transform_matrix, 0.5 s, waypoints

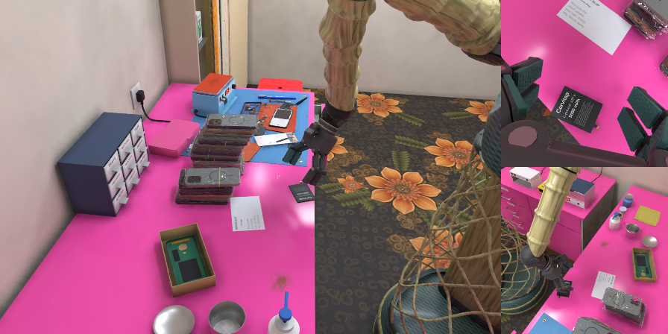R 455 -476 98, 51 -11 -85, -21 -98 0, 104. Camera 1152 179 795, -50 -64 -59, -79 61 1
matrix: 0.832 -0.207 0.515 0.455 -0.178 -0.978 -0.106 -0.476 0.526 -0.003 -0.851 0.098; gripper: 0.104

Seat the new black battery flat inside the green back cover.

matrix: 0.789 -0.380 0.482 0.424 -0.326 -0.925 -0.197 -0.479 0.521 -0.002 -0.854 0.052
